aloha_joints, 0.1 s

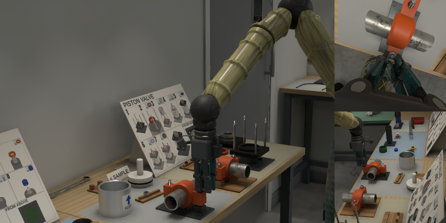R joints 147 35 35 130 121 55 75, 548 -154 95, 0 0 -100, -21 -98 0, 16. Torso joints 505. Camera 169 1319 683, 31 -92 -23, -95 -31 -2
[2.564, 0.604, 0.619, 2.266, 2.110, 0.961, 1.311, 0.14, 0.505]

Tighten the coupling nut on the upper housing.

[2.609, 0.514, 0.551, 2.252, 2.199, 0.880, 1.736, 0.00, 0.505]
